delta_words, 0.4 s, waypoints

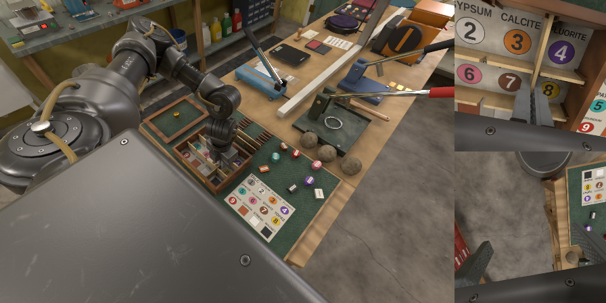R 340 265 -7, 0 100 0, -74 0 67, 110. L -18 637 384, 0 100 0, 71 0 -70, 3. Base. Head 42 55. Camera 681, 0 82 57, 100 0 0

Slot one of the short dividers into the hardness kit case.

R right 0 L down 1 tipaway 0 open 17 B500500500
